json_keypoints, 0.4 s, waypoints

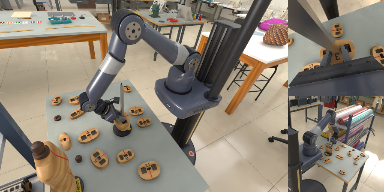R 411 5 848, -67 -2 -74, -2 100 -1, 33. Base. Camera 585 499 1448, -40 -65 -65, -89 45 9
{"arm": {"points": [491.3, 7.8, 937.3, 411.8, -21.5, 848.2, 410.6, 31.7, 847.7]}, "base": [0.0, 0.0, 0.000]}

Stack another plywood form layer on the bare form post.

{"arm": {"points": [492.3, 8.5, 938.7, 412.9, -25.4, 849.8, 411.4, 36.7, 849.1]}, "base": [0.0, 0.1, 0.000]}
